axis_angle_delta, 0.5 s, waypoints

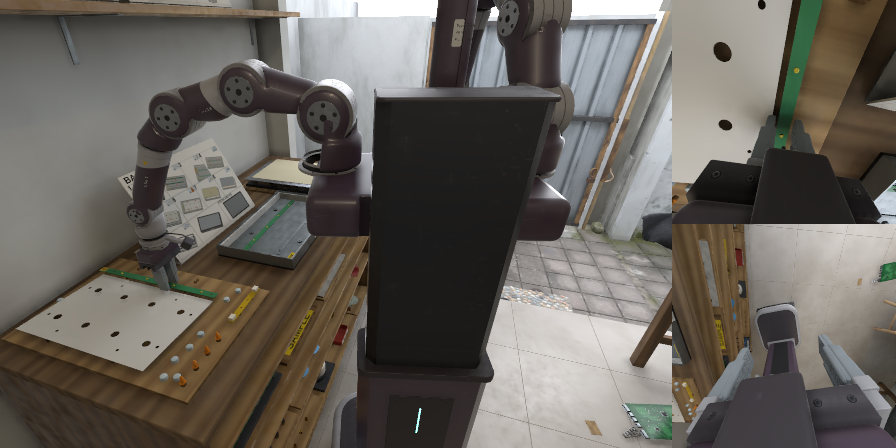R 334 -103 267, 0 0 -100, 0 -100 0, 94. L 97 642 28, 0 0 -100, 97 -25 0, 25. Base. Camera -628 131 637, 87 6 -50, 6 -100 -1

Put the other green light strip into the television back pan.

right position: 0.0 0.0 0.0
left position: 0.0 0.0 0.2; rotation: -0.90 -0.23 0.38 0.1; gripper: 0.0
base: 0.0 0.0 0.0
